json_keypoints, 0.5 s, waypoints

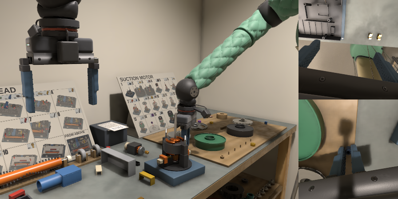R 630 -120 855, 0 0 -100, -40 92 0, 12. L 457 407 1106, 0 0 -100, 0 -100 0, 110. Base. Camera -29 580 1204, 77 -61 -18, -62 -79 1
{"right": {"points": [629.4, -119.1, 974.6, 635.9, -134.5, 854.6, 623.1, -104.8, 854.5]}, "left": {"points": [456.9, 407.1, 1226.4, 456.7, 342.1, 1106.4, 456.7, 472.1, 1106.4]}, "base": [0.0, 0.0, 0.000]}

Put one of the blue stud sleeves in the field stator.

{"right": {"points": [591.4, -102.2, 1054.0, 595.0, -112.1, 934.1, 588.3, -93.2, 934.0]}, "left": {"points": [456.7, 407.2, 1226.3, 456.6, 342.3, 1106.3, 456.6, 472.3, 1106.4]}, "base": [0.4, -0.3, 0.000]}
